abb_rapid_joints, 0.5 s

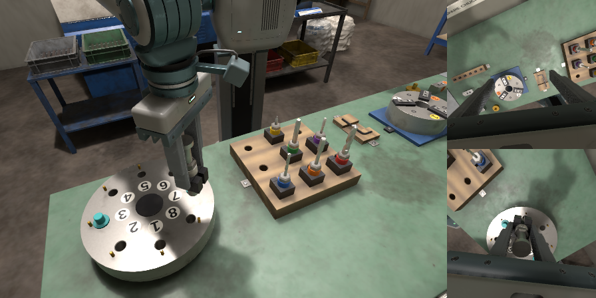R joints 115 32 -122 70 -64 81 -26, 730 -301 157, -1 0 -100, 83 -55 -1, 40. L joints 126 43 -110 81 114 -100 35, 638 348 315, 0 0 -100, 0 -100 0, 128. Torso joints 691. Camera 1037 -289 481, -73 12 -67, 19 98 -3
T_ROB_R: MoveAbsJ [114.6,31.9,-122.0,69.9,-63.9,81.2,-26.5], vmax, fine, tool0;
T_ROB_R: g_MoveTo 39.6;
T_ROB_L: MoveAbsJ [126.2,43.3,-109.7,80.6,114.2,-100.2,34.9], vmax, fine, tool0;
T_ROB_L: g_MoveTo 128.0;
Set_torso [690.6];

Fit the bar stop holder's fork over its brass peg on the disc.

T_ROB_R: MoveAbsJ [107.3,29.9,-123.5,50.9,-62.7,81.4,-0.2], vmax, fine, tool0;
T_ROB_R: g_MoveTo 29.2;
T_ROB_L: MoveAbsJ [126.2,43.4,-109.7,80.7,114.2,-100.2,35.0], vmax, fine, tool0;
